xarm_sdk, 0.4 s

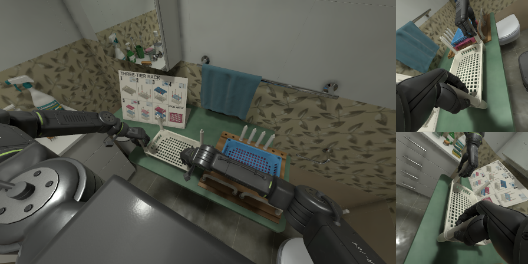R 348 214 115, 0 -1 -100, 36 93 -1, 10, tips 12 28 104, 20 49 105, 5 51 105, -9 36 47, -18 35 43. L 334 462 110, 0 0 -100, -67 74 0, 10, tips 13 -27 104, 20 -49 105, 4 -50 104, -9 -36 47, -18 -35 43. Base. Head 28 52. Camera 119 39 708, 54 29 -79, 48 -88 0
right.set_servo_cartesian([348.4, 213.8, 115.5, -179.4, 0.2, 159.0])
right.set_gripper_position(106)
right.move_thumb(12.0, 27.6, 104.0)
right.move_index(19.5, 49.0, 104.6)
right.move_middle(4.5, 51.3, 105.2)
right.move_ring(-8.6, 36.1, 46.7)
right.move_little(-18.3, 35.1, 42.9)
left.set_servo_cartesian([334.2, 462.0, 110.5, -179.8, 0.1, -138.1])
left.set_gripper_position(101)
left.move_thumb(12.6, -27.5, 104.1)
left.move_index(20.3, -49.2, 105.4)
left.move_middle(4.2, -50.2, 104.3)
left.move_ring(-8.8, -36.0, 46.6)
left.move_little(-18.3, -35.1, 42.6)
base.move(0.0, 0.0, 0.0)
head.move(28.4, 51.7)

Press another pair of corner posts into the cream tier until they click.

right.set_servo_cartesian([349.2, 214.2, 110.1, -179.5, 0.2, 158.9])
right.set_gripper_position(0)
right.move_thumb(12.1, 28.9, 103.9)
right.move_index(19.4, 47.9, 104.7)
right.move_middle(4.7, 50.3, 105.2)
right.move_ring(-9.0, 35.5, 47.0)
right.move_little(-18.0, 35.2, 43.1)
left.set_servo_cartesian([333.9, 461.9, 108.4, -179.9, 0.0, -138.2])
left.set_gripper_position(0)
left.move_thumb(12.7, -28.7, 104.0)
left.move_index(20.8, -48.1, 105.4)
left.move_middle(4.2, -49.2, 104.4)
left.move_ring(-9.0, -36.2, 46.3)
left.move_little(-17.9, -35.1, 42.6)
